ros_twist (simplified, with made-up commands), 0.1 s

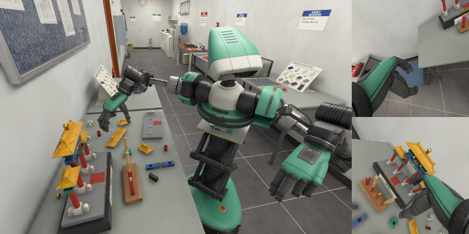R 519 -316 277, 1 0 -100, 97 -26 1, 89, tips 15 -6 124, 24 96 126, 6 100 125, -10 40 66, -22 39 59. L 499 305 294, 0 0 -100, -94 33 0, 46, tips 15 -16 124, 24 -77 126, 6 -78 125, -10 -40 66, -21 -39 59. Base. Camera 905 215 672, -74 -45 -50, -54 84 3

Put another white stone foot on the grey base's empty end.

right_twist: {linear: {x: -0.023, y: -0.154, z: -0.057}, angular: {x: 0.01, y: 0.00, z: -0.70}}
right_gripper: {position: 0.069}
right_thumb: {thumb_x: 0.000, thumb_y: 0.054, thumb_z: -0.002}
right_index: {index_x: -0.001, index_y: -0.045, index_z: 0.005}
right_middle: {middle_x: 0.000, middle_y: -0.046, middle_z: 0.000}
right_ring: {ring_x: 0.000, ring_y: 0.000, ring_z: 0.000}
right_little: {little_x: 0.000, little_y: 0.000, little_z: 0.000}
left_twist: {linear: {x: 0.000, y: 0.000, z: 0.000}, angular: {x: 0.00, y: 0.00, z: 0.00}}
left_gripper: {position: 0.047}
left_thumb: {thumb_x: 0.000, thumb_y: 0.000, thumb_z: 0.000}
left_index: {index_x: 0.000, index_y: 0.000, index_z: 0.000}
left_middle: {middle_x: 0.000, middle_y: 0.000, middle_z: 0.000}
left_ring: {ring_x: 0.000, ring_y: 0.000, ring_z: 0.000}
left_little: {little_x: 0.000, little_y: 0.000, little_z: 0.000}
cmd_vel: {linear: {x: 0.000, y: 0.000}, angular: {z: 0.00}}
